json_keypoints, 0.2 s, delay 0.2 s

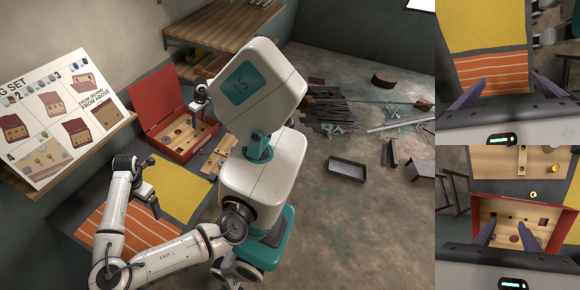R 502 -329 129, 9 -1 -100, 13 99 0, 62. L 390 249 212, 0 0 -100, -100 0 0, 128. Base. Camera -41 510 1039, 30 -60 -74, -88 -47 3
{"right": {"points": [490.6, -327.1, 248.4, 496.5, -369.6, 129.1, 507.3, -288.2, 128.9]}, "left": {"points": [390.5, 249.1, 331.7, 316.3, 249.4, 211.9, 464.3, 249.4, 211.6]}, "base": [0.0, 0.0, 0.000]}

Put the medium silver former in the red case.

{"right": {"points": [413.3, -281.2, 247.0, 412.7, -322.1, 126.9, 423.5, -240.6, 127.2]}, "left": {"points": [390.5, 249.1, 331.7, 316.3, 249.5, 211.8, 464.3, 249.5, 211.6]}}
